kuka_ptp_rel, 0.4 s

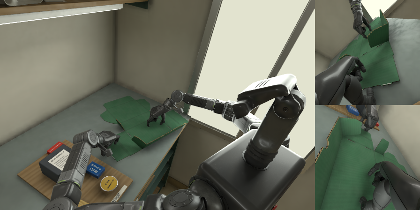R joints 70 38 -73 75 97 -57 -43, 558 -145 863, 2 2 -100, 34 94 3, 40, tips 12 11 119, 15 89 122, 7 44 74, -10 41 66, -22 39 60. L joints 59 46 -63 87 97 -50 -45, 527 157 859, 10 -16 -98, -36 92 -19, 28, tips 16 -17 106, 16 -77 107, 6 -44 74, -10 -40 66, -22 -39 60. Torso joints 289. Base. Camera -60 447 1621, 59 -56 -58, -60 -79 14

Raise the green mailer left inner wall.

R: PTP_REL {A1 -0.14, A2 -0.13, A3 -0.02, A4 -0.29, A5 0.05, A6 0.06, A7 -0.22}
R: GRIP(43.8)
L: PTP_REL {A1 0.16, A2 -1.31, A3 -2.03, A4 -0.81, A5 -0.20, A6 2.05, A7 0.08}
L: GRIP(28.1)
SET_torso({t1 1.1})
